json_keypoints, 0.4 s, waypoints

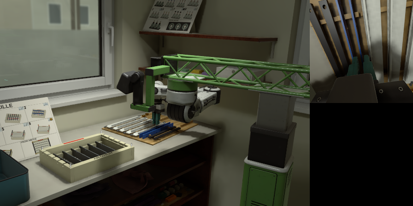R 675 -338 73, 0 0 -100, 100 -8 0, 14. Base. Camera -322 1280 678, 51 -82 -25, -84 -54 3
{"arm": {"points": [674.9, -337.6, 192.9, 657.8, -336.3, 72.9, 691.9, -339.2, 72.9]}, "base": [0.0, 0.0, 0.000]}

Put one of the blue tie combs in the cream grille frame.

{"arm": {"points": [674.4, -336.3, 177.9, 657.3, -334.9, 57.9, 691.5, -337.8, 57.9]}}
